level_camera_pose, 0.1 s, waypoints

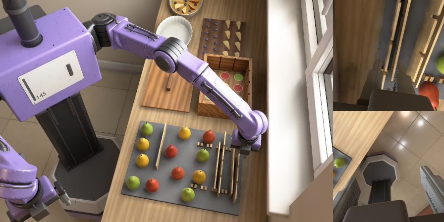R -301 806 245, 0 100 0, -80 0 -60, 94. L 264 1095 546, 0 100 0, -98 0 19, 21. Base. Camera 1205, -1 83 56, 100 1 0
R425701311500600500420500440094 L566774387500600500402500519021 B500500500

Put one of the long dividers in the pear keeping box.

L566781387500600500402500518008
